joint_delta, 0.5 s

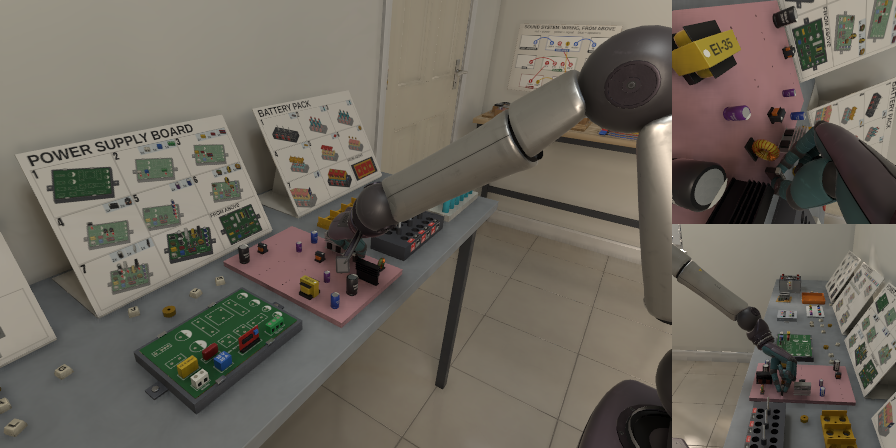R joints -1 29 3 99 -75 30 48, 628 -79 812, 3 -59 -81, 100 6 0, 0, tips 15 37 124, 16 55 126, 7 43 74, -10 40 66, -22 39 59. Torso joints 482. Base. Camera 182 514 1251, 58 -68 -45, -76 -65 2

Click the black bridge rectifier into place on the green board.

R505472529477567540424500t501514495i502487495m500500495r500500495l501500496 B500500500
